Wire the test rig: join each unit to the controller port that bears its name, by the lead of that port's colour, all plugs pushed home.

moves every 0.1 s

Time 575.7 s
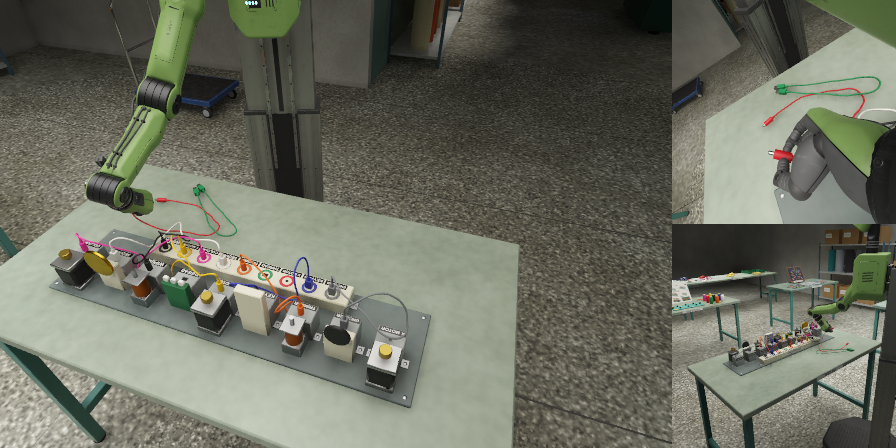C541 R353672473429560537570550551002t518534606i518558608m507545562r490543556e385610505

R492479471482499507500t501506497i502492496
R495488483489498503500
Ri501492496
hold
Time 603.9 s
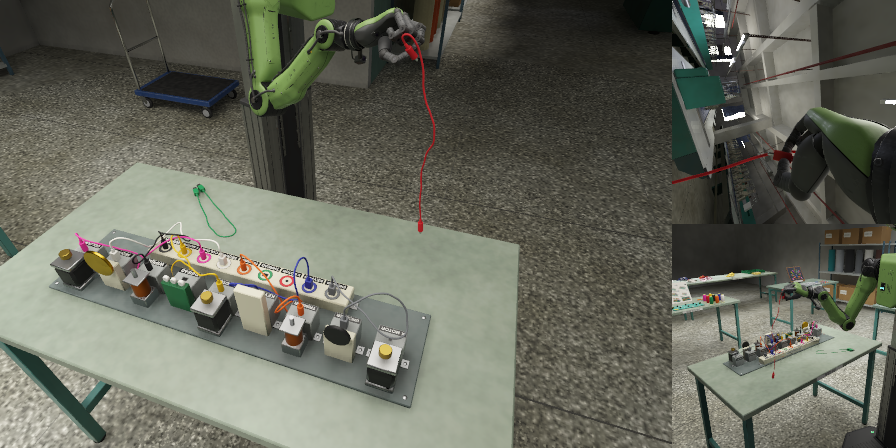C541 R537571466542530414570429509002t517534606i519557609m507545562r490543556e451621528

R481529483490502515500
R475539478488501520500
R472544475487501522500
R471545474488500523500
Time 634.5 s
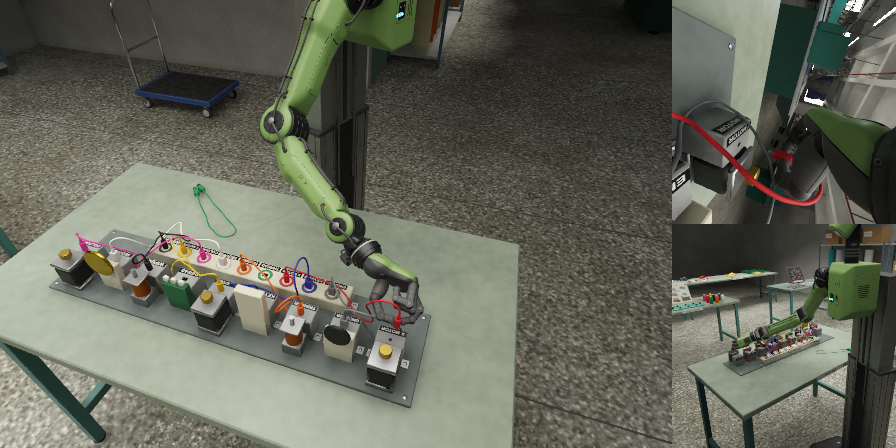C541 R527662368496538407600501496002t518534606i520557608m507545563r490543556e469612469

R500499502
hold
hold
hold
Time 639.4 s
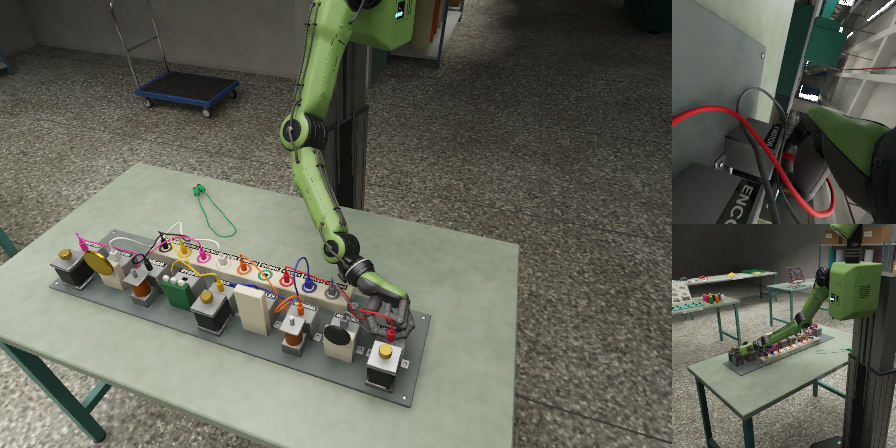C541 R525677369497537407600495494000t513536606i518557609m507545563r490543556e480618470

R500501498t506518489i504481486m500499503r500499502
R500500497t505505497i501496495m500498507r500498506
R499500497500501500500t504494501i499507499m500499507r500497507
R499500500500500500500t504492501i499509499m500499508r500499506
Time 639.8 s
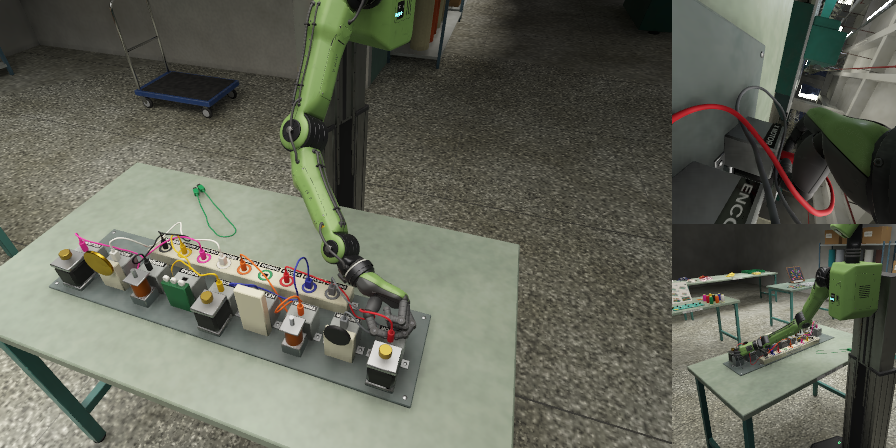C541 R525676369497537407600494494004t516533605i518560607m507544569r490540562e480618470

R500498503500499500500t503492502i499509500m500500503r500500505
R500496509500497500500t502494501i499505500m499500504
R500494513501496500500i500501501r500500502
R500492516501495500500t499500500i500498501m500500502
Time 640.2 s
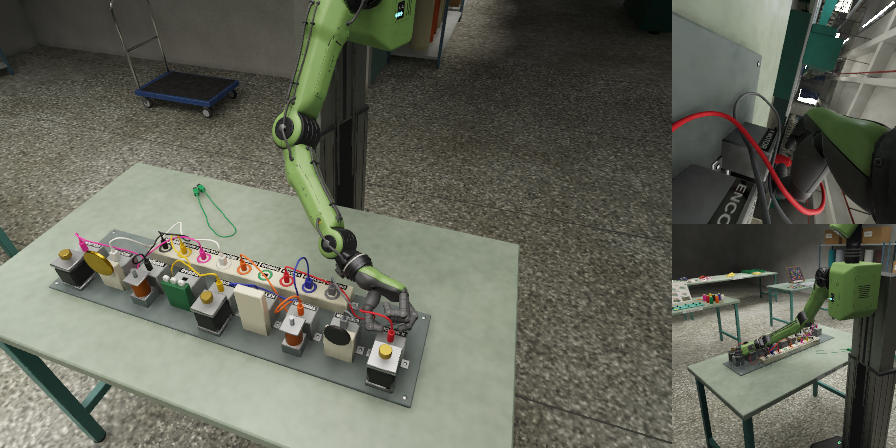C541 R525674373501538407600494498014t519526607i517567608m506543574r490540566e475617472

R501492516501495500500t499502500
R501495510i500499500
hold
hold
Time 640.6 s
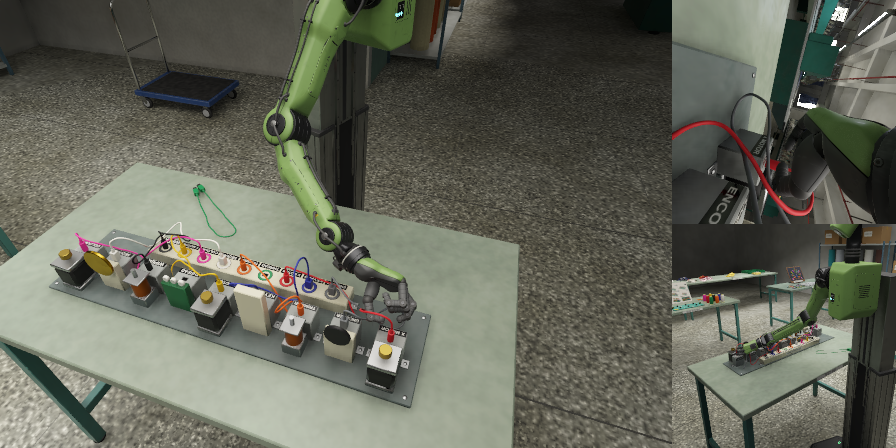C541 R526673376504539408600494502011t518528607i517566608m506543574r490540566e470616474

hold
R499496512502497501500
R497490523504495502500
R496484521504495502500
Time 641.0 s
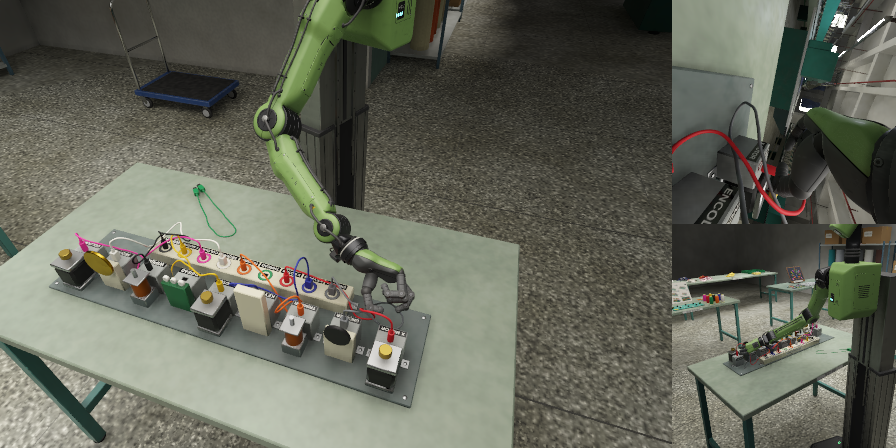C541 R525670382507542410600496506011t518528607i517566608m506543574r490540566e464614475

R496480515504496502500
R499479514504496503500
R501481515504496503500
R501489510503498501500
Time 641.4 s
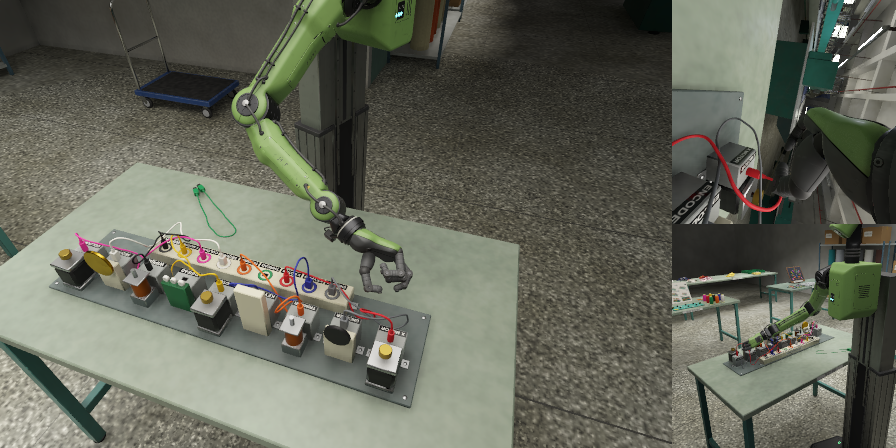C541 R525662388510548413599499512011t518528607i517566608m506543574r490540566e453605474

hold
R500499501500500500500
R501500500
hold
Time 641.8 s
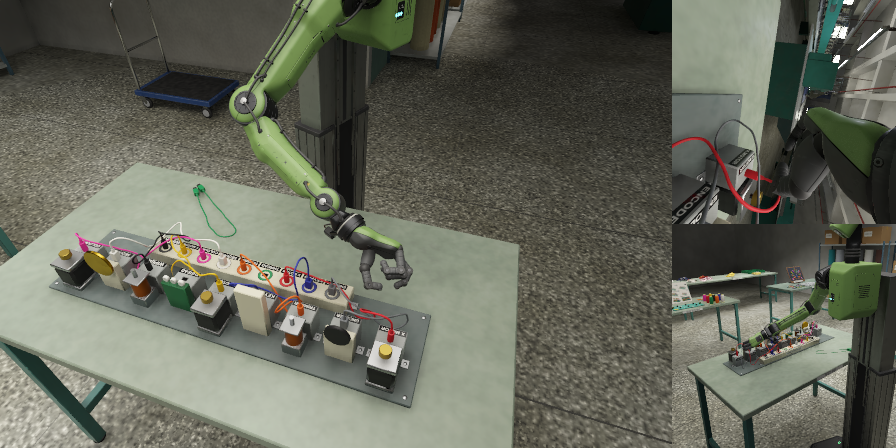C541 R525662388510548413599499511011t518528607i517566608m506543574r490540566e452603474

R500500500t500498504i499504506
Rt500487514i497516515
Rt500472517i497531516
Rt499465512i499534509
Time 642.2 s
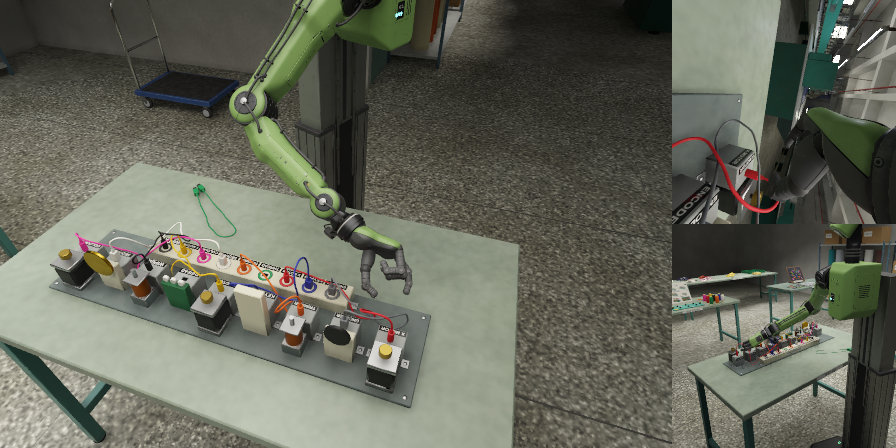C541 R525662388511548413599499511042t518510623i514589625m506543574r490540566e452603474

Rt499472503
Rt498485499i501510498
Rt498494499
Ri500501500
hold
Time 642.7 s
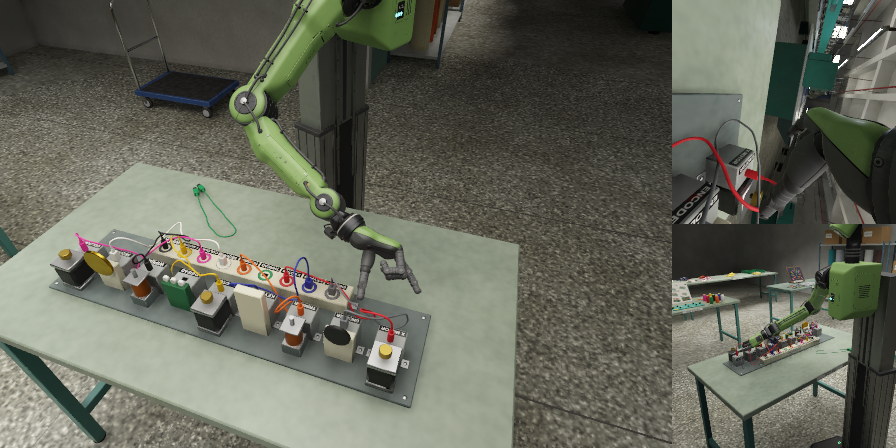C541 R525662388511548413599499511072t515488623i515606623m506543574r490540566e452603474

hold
hold
R500491503503496496500t500508501i500496501
R501482507506492492500t500516502i500489502
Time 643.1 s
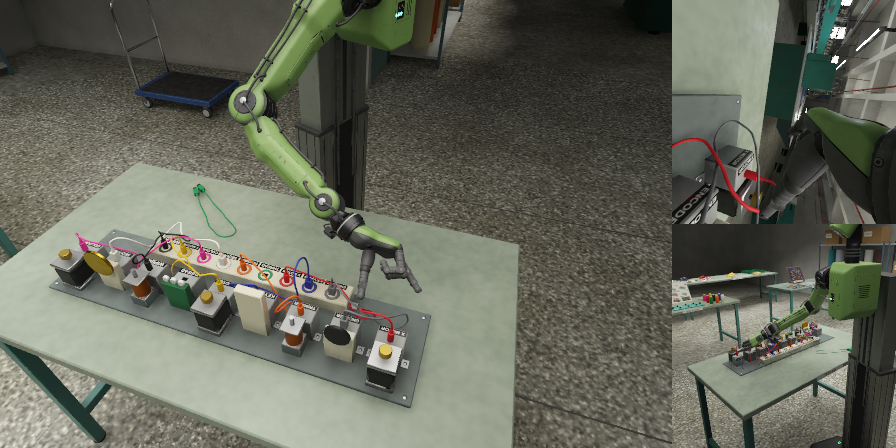C541 R525661389514549414599496514070t515489623i515605624m506543574r490540566e450602473

R502475512510487489500t500515501i500488501
R504470516514484488500t500512500i500486500
R505468517518483491500t500510500i500489500
R506467518520482495500t500512500i500488500
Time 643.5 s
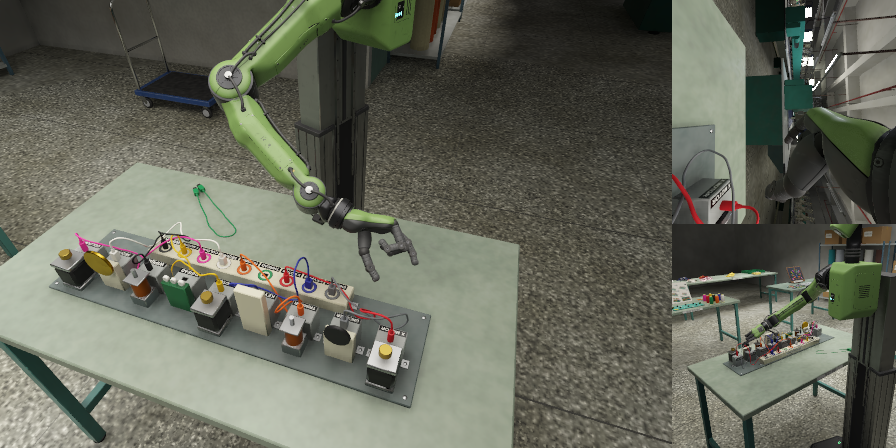C541 R527649396539561431592477532044t515507625i515588625m506543574r490540566e445584463

R507467519522482498500t500513500i500487500
R507467519523483501500t500510500i500488500
R506468518523484505500t500509500i500488500
R507469518523485508500t500507500i500495500
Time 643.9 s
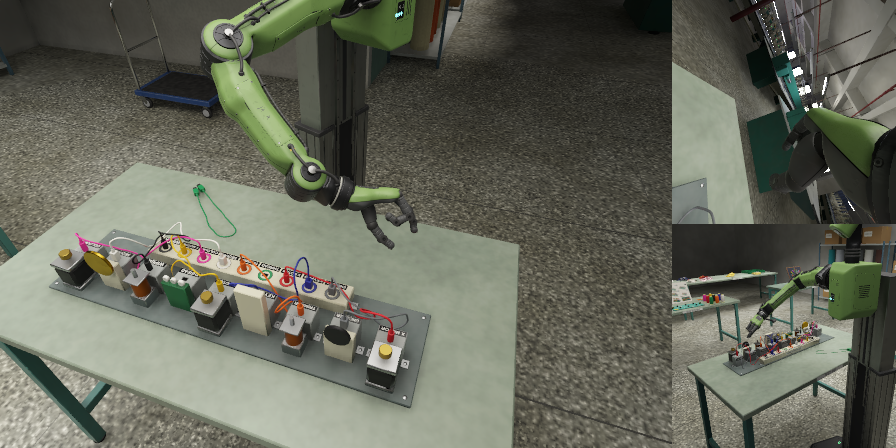C541 R531635405551579467583465544024t515520625i515573625m507543574r490540566e449561450

R507469518522487511500t500502500i500496500
R507469518521488513500
R508470518521489515500t501509498i501488498m500500499r500500499
R508471518520490518500t500501500i500499500m499500500r500500501
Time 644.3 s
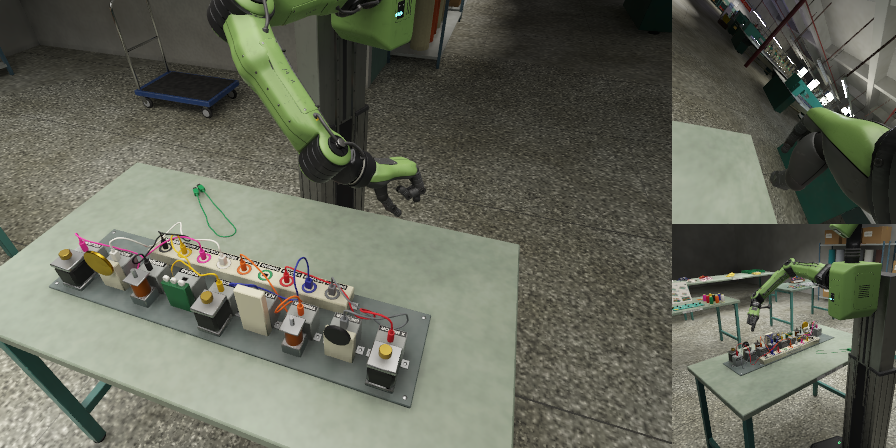C541 R533623414538593503581466548017t515524625i515568625m507543574r490540566e461542441

R508471518519491520500t501513497i501489497m500500499r500500499
R508472519517493521500t499497501i499505501m500500501r500500501
R508473519515494522500
R508474519514494524500
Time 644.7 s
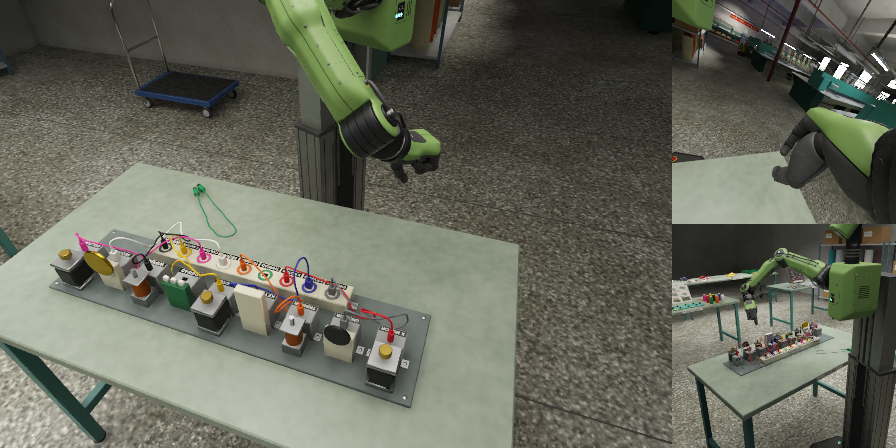C541 R535612422510595528583477550009t515529624i516564624m506543574r490540566e480526436

R508475518513495525500t500497500
R508477517512496524500
R507480515509497521500
R506485512506498516500
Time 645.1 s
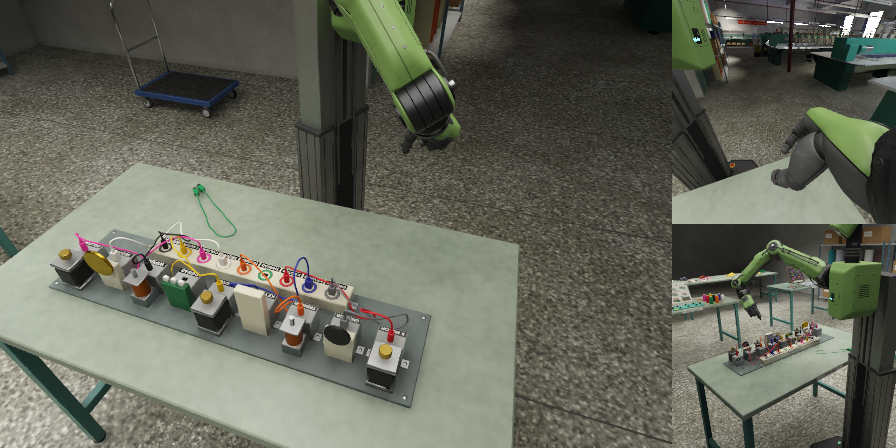C541 R538601431471584545584500554016t515525624i515569625m506543574r490540566e498516436

R503492507503499509500
hold
R498500500501500500500
hold
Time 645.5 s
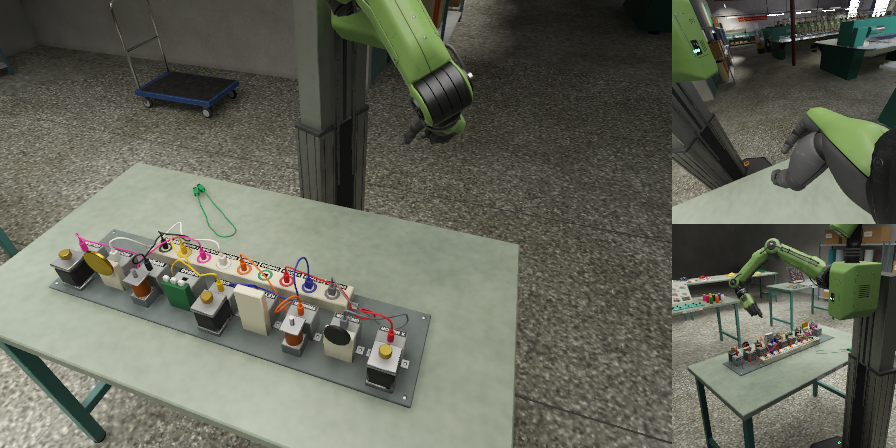C541 R538598433463580547583506555016t515525624i515569625m506543574r490540566e502515436

R500500500
hold
hold
hold
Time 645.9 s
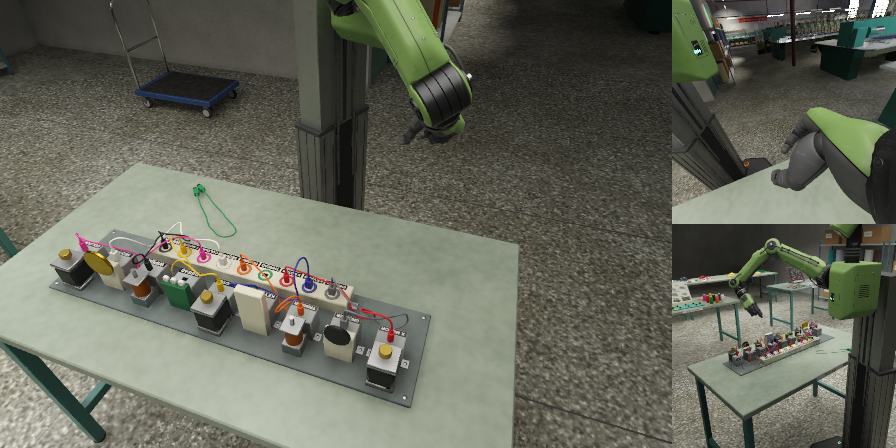C541 R538598433463580547583505555016t515525624i515569625m506543574r490540566e502515436

hold
R501499500
R501499501
hold
hold
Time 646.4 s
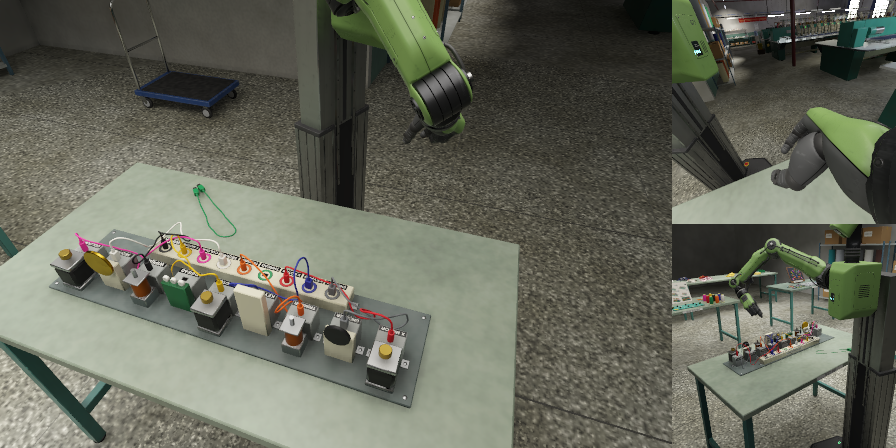C541 R538598433463580547583505555016t515525624i515569625m506543574r490540566e502515436

B498500501
B493500502
B486500504
B479500506
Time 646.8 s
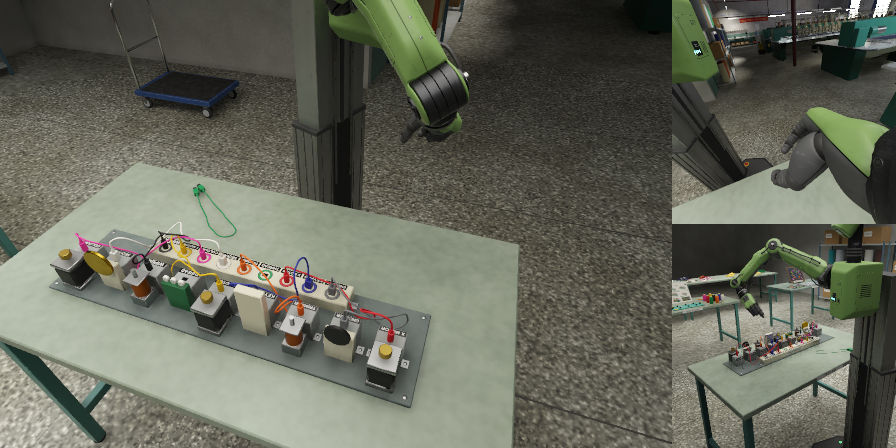C541 R536598435463580547583505556016t515525624i515569625m506543574r490540566e500515438

R498499502 B472500508
B465500510
B458499513
B452499515
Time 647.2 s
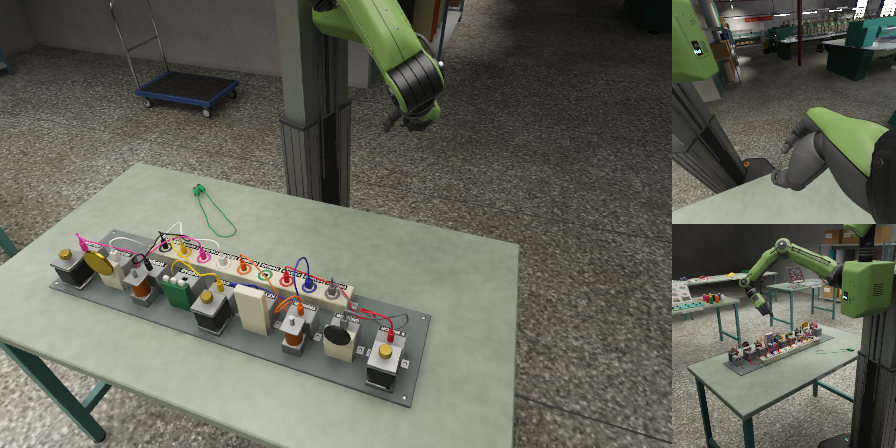C541 R528598446461580546581505559016t515525624i515569625m506543574r490540566e493515447

B448499514
B443499515
B438499517
B435499518
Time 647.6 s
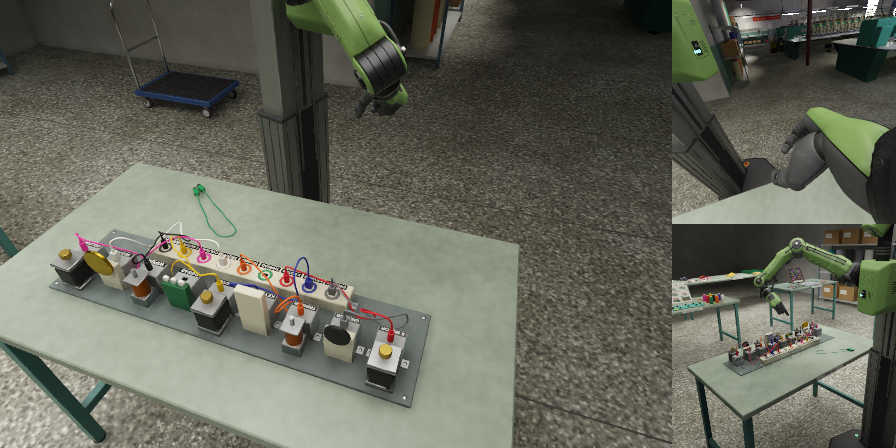C541 R513598463459580544578505563016t515525624i515569625m506543574r490540566e479515461

B432499519
B430499520
B428499520
B428498521
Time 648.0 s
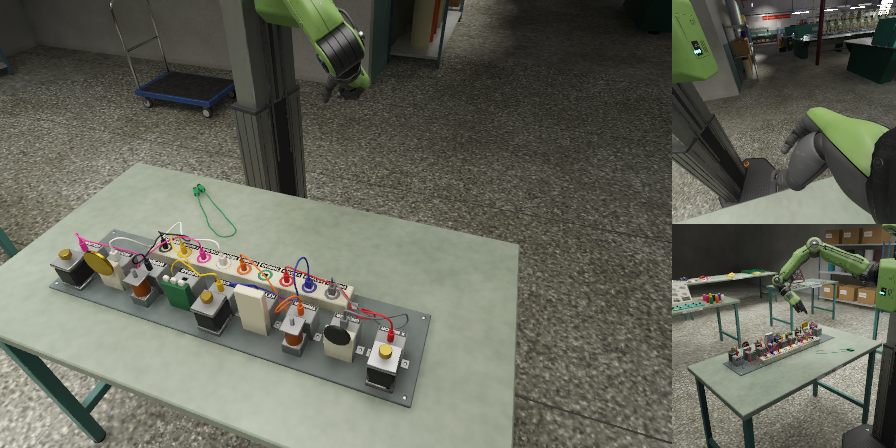C541 R495598482457580541574505567016t515525624i515569625m506543574r490540566e461515478

B428498521
B429499519
B430499518
B433499520
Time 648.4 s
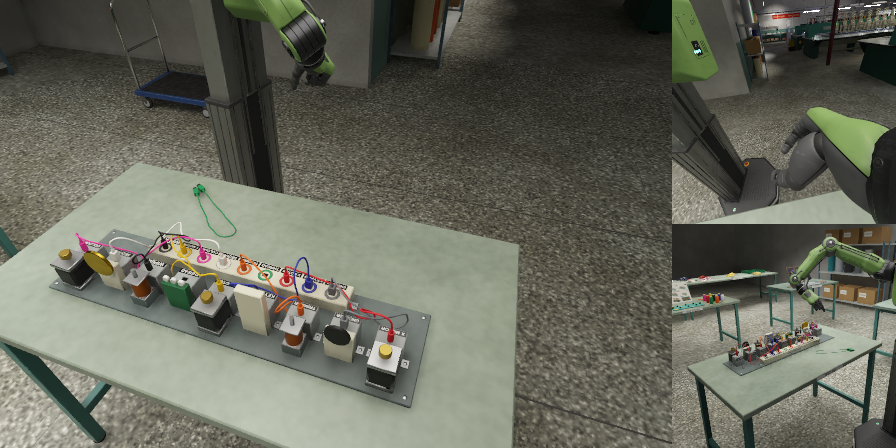C541 R475598500454580538570505572016t515525624i515569625m506543574r490540566e442515494

R501500500 B436499519
B441499517
B445499516
B450499514
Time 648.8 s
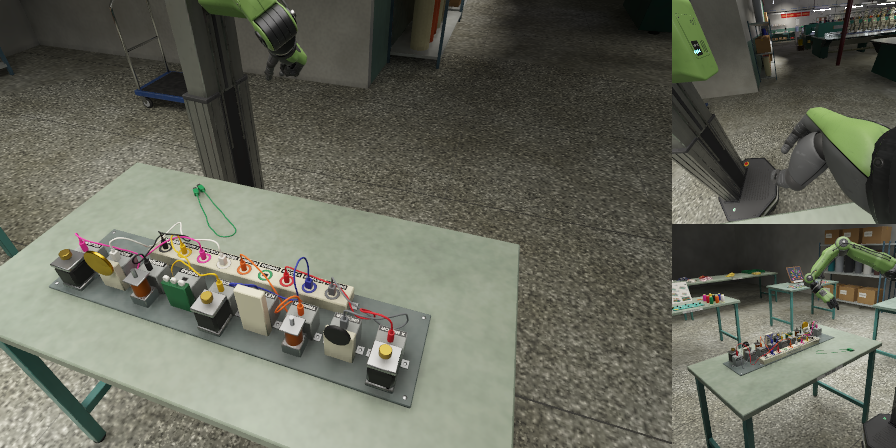C541 R459598515452580536566505575016t515525624i515569625m506543574r490540566e425515507

B455499512
B461499510
B468499508
B475499506
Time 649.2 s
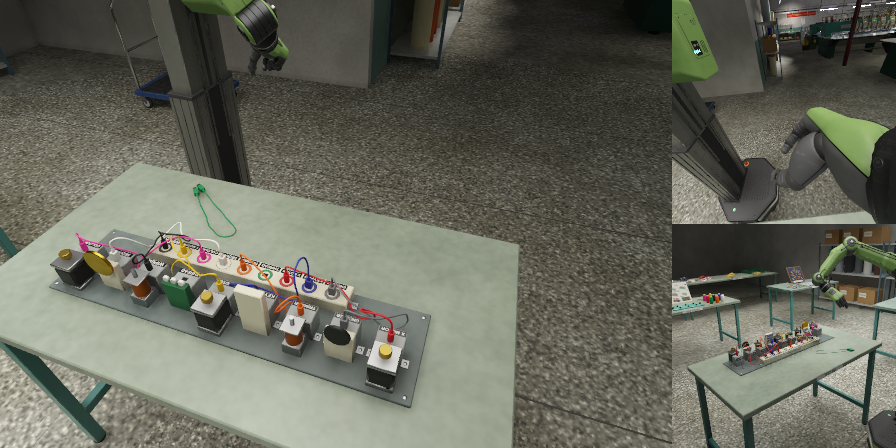C541 R448598523451580534563505577016t515525624i515569625m506543574r490540566e413515515

B481500504
R502501499 B489500502
B496500500
B500500492
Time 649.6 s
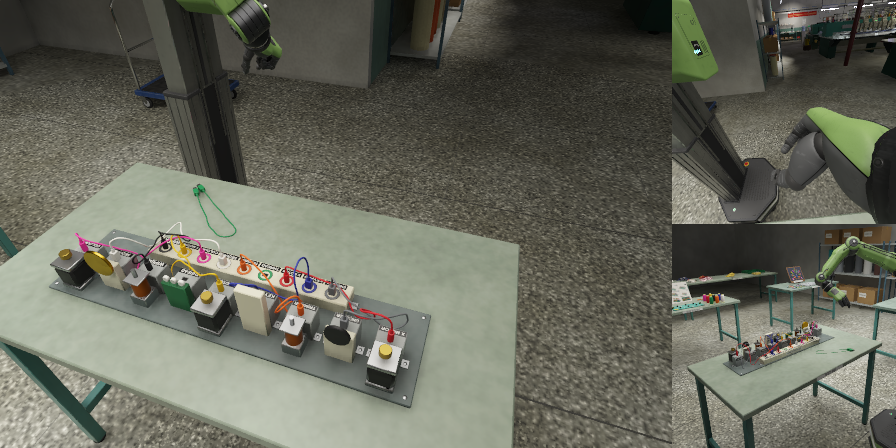C541 R444598525451580534563505577016t515525624i515569625m506543574r490540566e409515517

B500500478
B500500462
B500500448
B500500438
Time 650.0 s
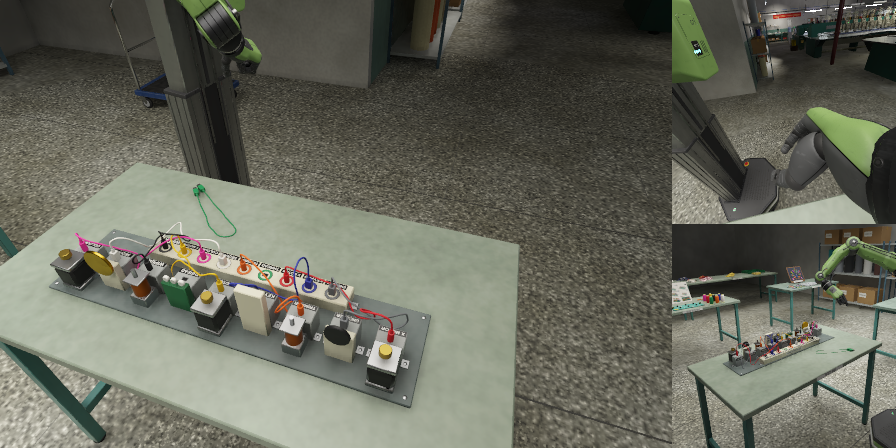C541 R430598518456580540572505569016t515525624i515569625m506543574r490540566e396515516

R498500499 B500500432
B500500429
B500500430
B500500435
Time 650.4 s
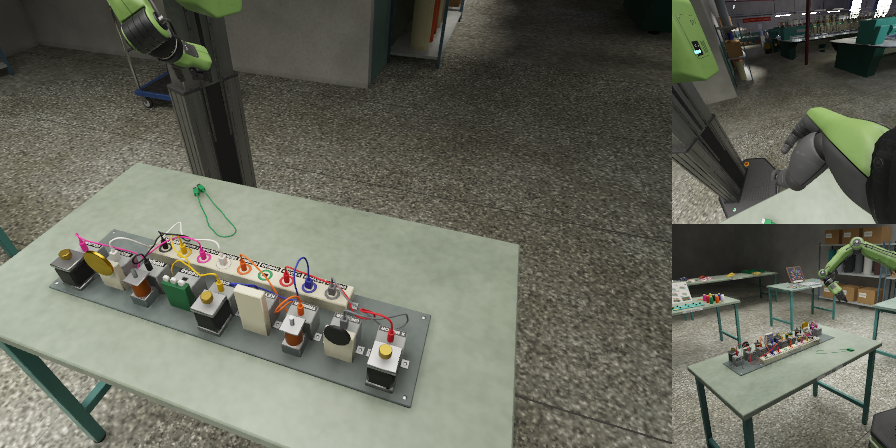C541 R403598512465580549585505552016t515525624i515569625m506543574r490540566e370515516

B500500444
B500500456
B500500470
R503500500 B500500485
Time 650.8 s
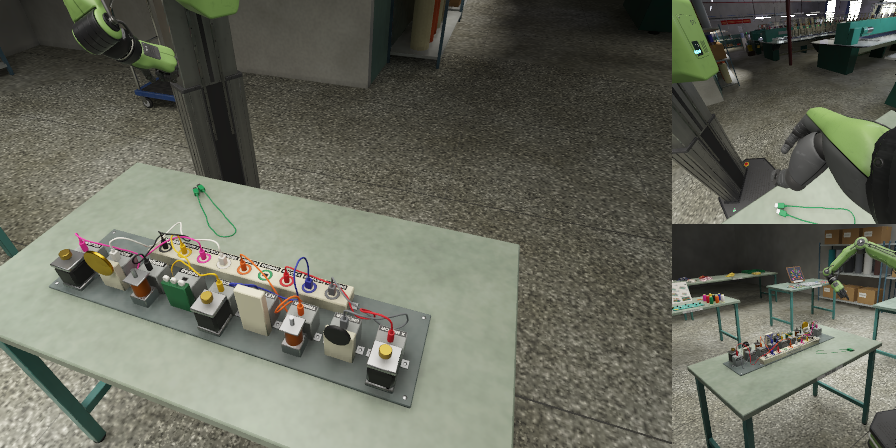C541 R388598511472580553591505541016t515525624i515569625m506543574r490540566e353515520

R503500501
hold
hold
hold
